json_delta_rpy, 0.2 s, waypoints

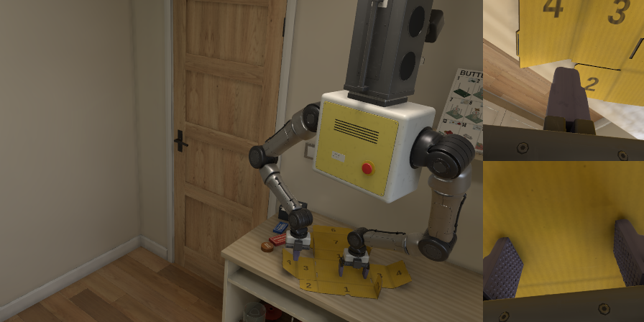R 191 76 15, 0 0 -100, 71 -71 0, 89. L -6 230 95, 0 0 -100, 70 -71 0, 0. Base. Camera -1137 -660 1076, 62 69 -38, 76 -65 6

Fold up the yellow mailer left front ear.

{"right": {"position": {"x": 0.9, "y": -2.5, "z": -8.5}, "rotation": {"roll": 0.0, "pitch": -0.1, "yaw": -0.2}}, "left": {"position": {"x": -30.7, "y": -33.0, "z": -14.0}, "rotation": {"roll": -0.1, "pitch": -0.1, "yaw": 0.0}, "grip": 0.01}, "base": {"forward": 0.3, "left": -0.2, "turn_left": 0.0}}
